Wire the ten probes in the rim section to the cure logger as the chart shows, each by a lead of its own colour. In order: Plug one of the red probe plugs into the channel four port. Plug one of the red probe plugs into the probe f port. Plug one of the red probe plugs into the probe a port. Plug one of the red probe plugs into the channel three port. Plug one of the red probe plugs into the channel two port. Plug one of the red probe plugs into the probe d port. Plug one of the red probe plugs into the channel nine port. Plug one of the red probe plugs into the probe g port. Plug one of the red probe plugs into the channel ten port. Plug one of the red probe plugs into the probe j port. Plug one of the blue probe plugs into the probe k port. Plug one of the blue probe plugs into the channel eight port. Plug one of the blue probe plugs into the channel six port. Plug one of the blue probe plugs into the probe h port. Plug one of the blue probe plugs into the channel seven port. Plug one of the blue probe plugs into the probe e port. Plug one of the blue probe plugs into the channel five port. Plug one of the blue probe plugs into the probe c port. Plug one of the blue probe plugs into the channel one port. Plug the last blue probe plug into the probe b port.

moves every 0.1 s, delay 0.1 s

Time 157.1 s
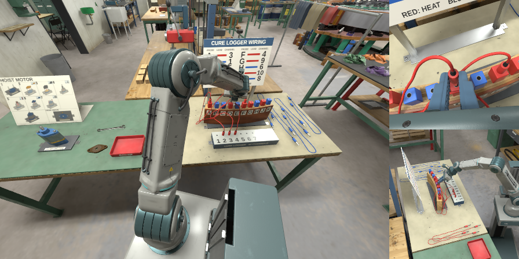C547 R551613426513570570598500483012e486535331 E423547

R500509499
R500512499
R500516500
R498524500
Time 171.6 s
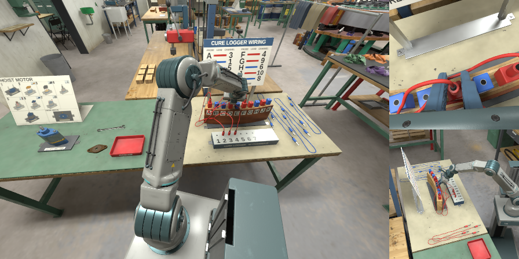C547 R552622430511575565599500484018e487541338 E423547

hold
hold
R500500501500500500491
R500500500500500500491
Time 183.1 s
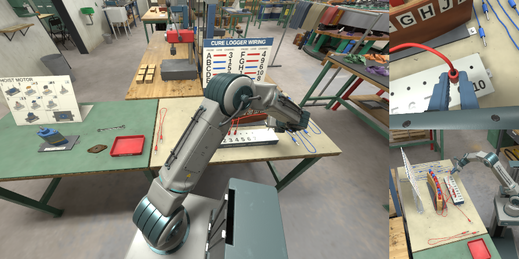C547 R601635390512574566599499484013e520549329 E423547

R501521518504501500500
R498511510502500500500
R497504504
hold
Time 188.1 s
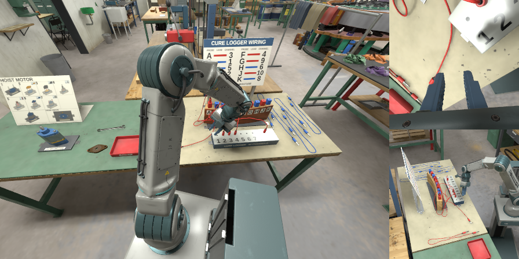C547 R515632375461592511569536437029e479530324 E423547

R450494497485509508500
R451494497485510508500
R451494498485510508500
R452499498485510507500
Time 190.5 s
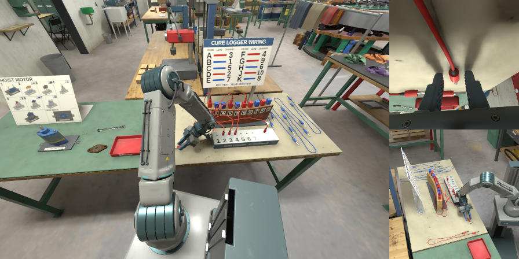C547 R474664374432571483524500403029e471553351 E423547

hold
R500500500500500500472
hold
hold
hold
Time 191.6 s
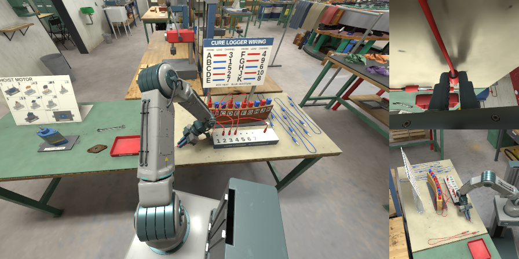C547 R474657374434573484526502403012e469545345 E423547

R501449500511492490500
R504448501512491489500
R514450506512490489500
R525455511512490489500
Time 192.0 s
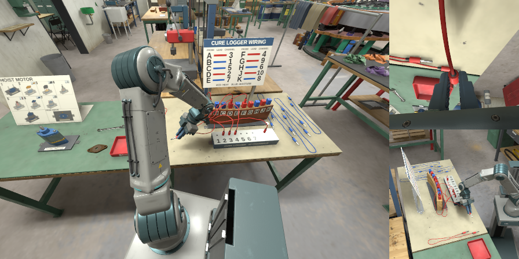C547 R475636374447584490538513408012e465530324 E423547

R537464516512491489500
R544474519512491488500
R549482521512490488500
R551485522513490488500
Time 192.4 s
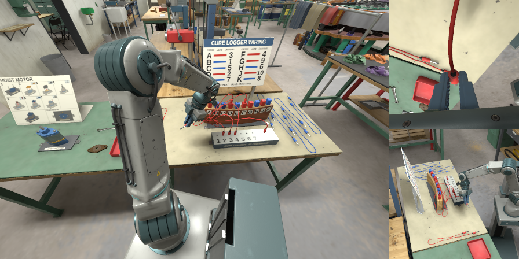C547 R491622381463593499553521418012e468526319 E423547

R552486521513491488500
R552486521513491488500
R552486521513491488500
R552486522513491487500
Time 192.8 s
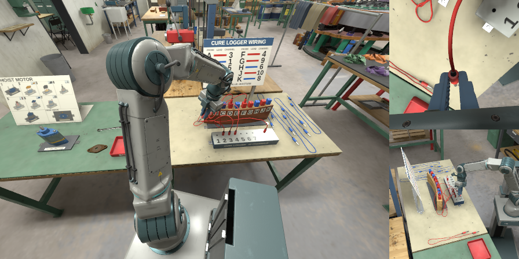C547 R513616390478597513568525431012e473528321 E423547

R552486521513491487500
R551486521513491488500
R552486522513491488500
R552486522513491488500
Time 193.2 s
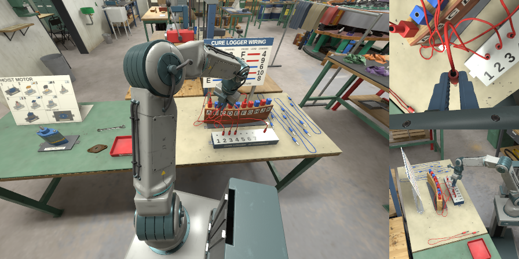C547 R535610399492595529580523445012e480530324 E423547

R552486522514491488500
R552485522514491488500
R552485521513491488500e524511510
R552486522513491488500
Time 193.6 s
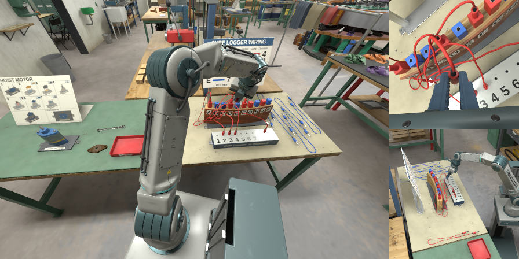C547 R557603408503589546590517461012e490534328 E423547

R551491525514491488500
R548497528514491488500
R537510531512491489500
R524521532511493490500
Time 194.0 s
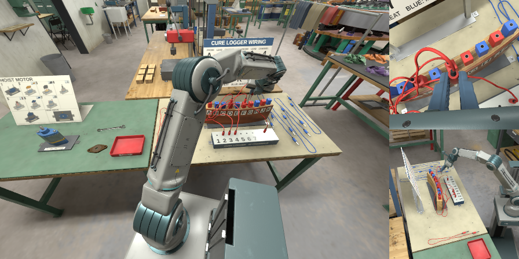C547 R578601419510577562597506476012e503542333 E423547

R511525526508495493500
R502520518505498497500
R498511509502499499500
hold
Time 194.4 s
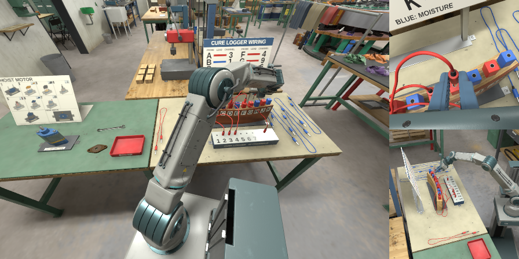C547 R583610429512570570599500483012e508547336 E423547

R499501500
hold
hold
hold
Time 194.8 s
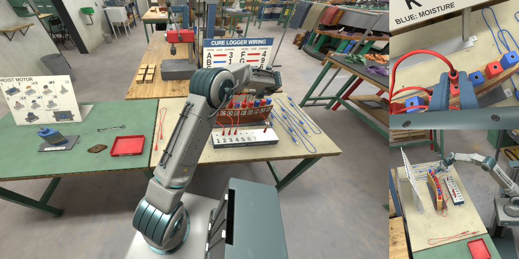C547 R582610429512570570599500483012e508547336 E423547

R500504500501500500500
R500508500
R500510499501500500500
R499509499
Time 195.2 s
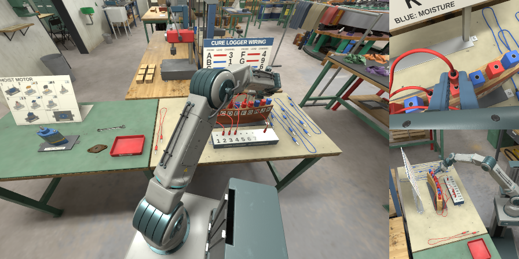C547 R582612429512569571599500483012e508547336 E423547

R500509499
R500512500
R500516500
R499518500
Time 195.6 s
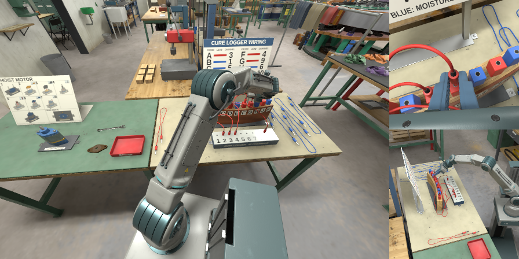C547 R582617429512569571599500483012e510548336 E423547

R499521500
R499521500
R500520500
hold
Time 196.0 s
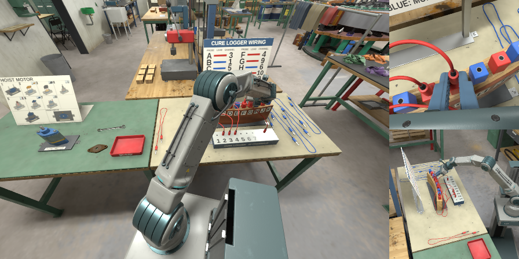C547 R583622429513567573599500483012e511549337 E423547

R499505500
R499501500
R499500500
hold
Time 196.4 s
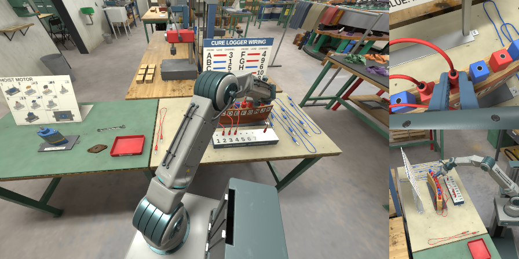C547 R582622429512569572599500483012e510549337 E423547

hold
R499500500500499501510
hold
hold
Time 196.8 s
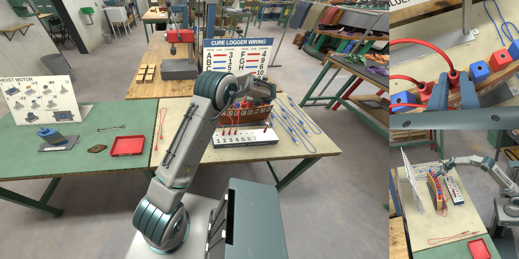C547 R582622429511569572599501484022e511549337 E423547

R500499499
R500497494
R498493485
R495488473498500500500
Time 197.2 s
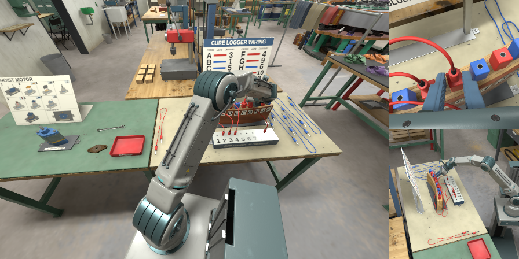C547 R582621426511569572599501484022e510547335 E423547

R491484462494500500500
R484483457491499500500
R475486456488498500500
R465491461486498501500
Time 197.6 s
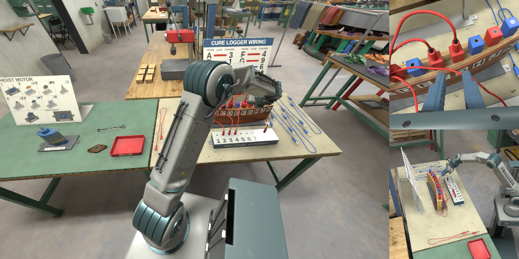C547 R575614409510577563599499485022e502536326 E423547

R457496467485498501500
R452501474485498501500
R449504478485498501500
R448506481485498501500e466489491
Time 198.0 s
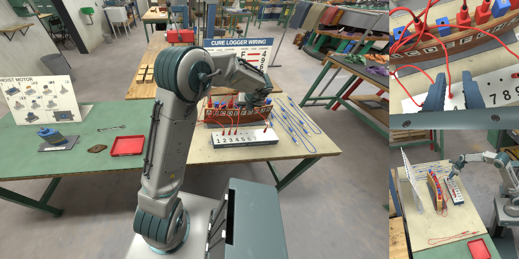C547 R556614397508588547599497488022e488528320 E423547

R447506482485498500500
R447506482485498500503
R448506481485498501500
R448506481485498501500
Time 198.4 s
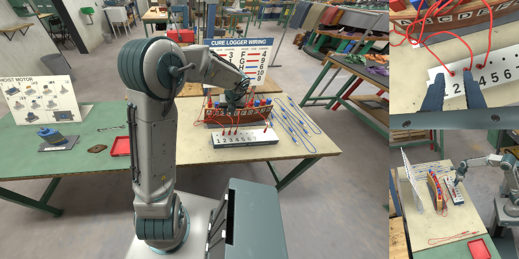C547 R535617389506596528600496491025e476525314 E423547

R448506482485498501500
R447506482486498501500
R447506482486498500500
R447506481485498500500
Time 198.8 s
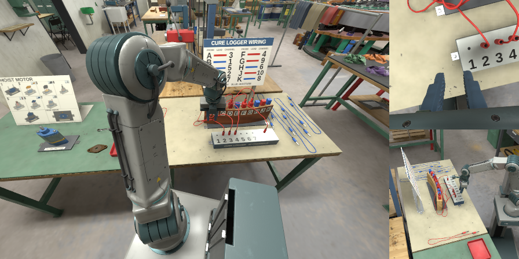C547 R513619381505600508600495495025e468522309 E423547

R448506481485498501500
R448506481485498501503
R448506482486498501500
R448506482486498501500
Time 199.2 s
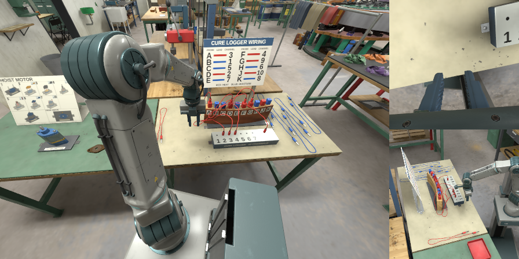C547 R491621373505599487600495499028e462522308 E423547

R448506482486499501500
R448505482485499501500
R449505481485498501500
R449507482486498501500
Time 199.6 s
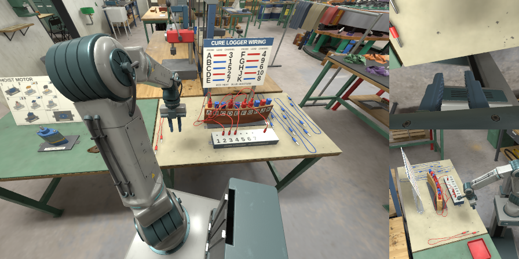C547 R469624366505594467600496502028e455524310 E423547

R449507483486498501500
R451513487486499501500
R455522493486499501500
R464531503487498501500
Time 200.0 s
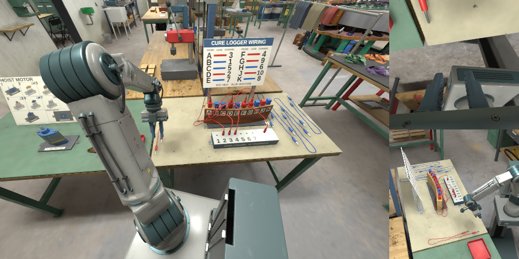C547 R449629360505586449600497505028e444530317 E423547

R476539512487498501500
R488542518487499501500
R495541521488499501500
R498535519491499501500
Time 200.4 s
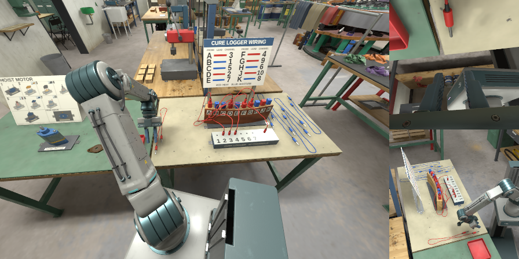C547 R442646367506575434600499508028e435548337 E423547

R500527514495500501500
R500517508498500501500
hold
R500501501500500500500
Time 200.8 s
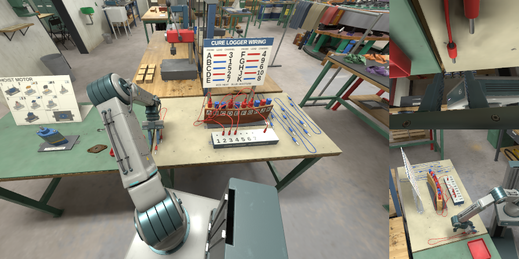C547 R441654371506571430600501509028e434557344 E423547

hold
hold
R500507500
R500515499
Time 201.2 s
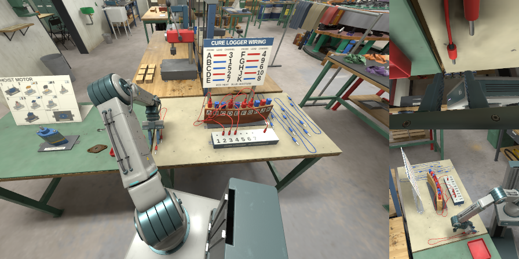C547 R441655371506571430600500508028e434557345 E423547

R500519500
R500517500
R500515500
R500511500
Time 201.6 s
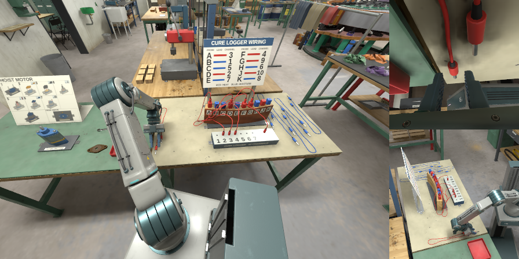C547 R441662371506571430600500508028e433562348 E423547

R500506500
hold
hold
R500500500500499500472
